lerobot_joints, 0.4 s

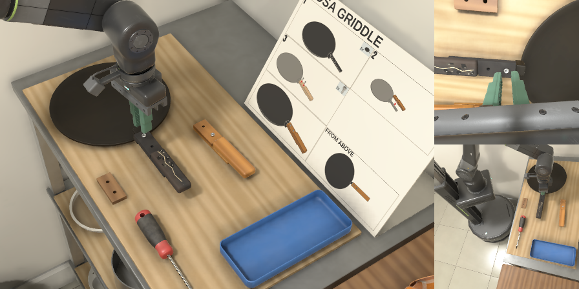R joints 27 36 82 0 62 170, 486 -289 86, 0 0 -100, 29 96 0, 14. Torso joints 418. Camera -215 -880 996, 58 35 -73, 52 -86 0
{"j1.pos": 26.9, "j2.pos": 36.3, "j3.pos": 81.7, "j4.pos": 0.2, "j5.pos": 61.8, "j6.pos": 169.7, "grip.pos": 13, "t1.pos": 417.5}

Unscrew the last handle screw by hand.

{"j1.pos": 26.9, "j2.pos": 37.1, "j3.pos": 82.5, "j4.pos": 0.2, "j5.pos": 60.2, "j6.pos": 169.7, "grip.pos": 13, "t1.pos": 417.5}
